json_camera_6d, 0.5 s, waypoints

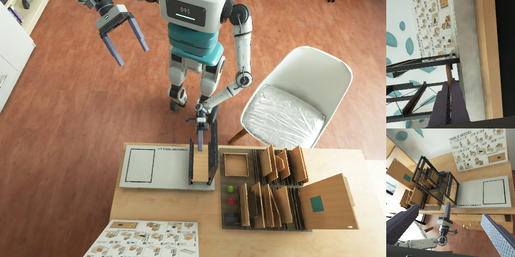R -242 -292 814, 44 84 34, -85 25 47, 128. L 39 115 1116, -3 90 -44, -2 44 90, 4. Base. Camera 1108, 2 -44 -90
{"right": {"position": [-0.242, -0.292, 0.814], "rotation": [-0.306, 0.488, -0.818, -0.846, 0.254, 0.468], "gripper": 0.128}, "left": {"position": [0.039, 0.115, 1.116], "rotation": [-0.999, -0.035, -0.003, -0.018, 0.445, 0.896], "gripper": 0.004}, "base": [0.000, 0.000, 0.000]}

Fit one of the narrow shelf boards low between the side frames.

{"right": {"position": [-0.242, -0.292, 0.814], "rotation": [-0.305, 0.488, -0.818, -0.846, 0.254, 0.468], "gripper": 0.128}, "left": {"position": [0.039, 0.124, 1.113], "rotation": [-0.999, -0.035, -0.003, -0.018, 0.445, 0.895], "gripper": 0.000}, "base": [0.000, 0.000, 0.000]}
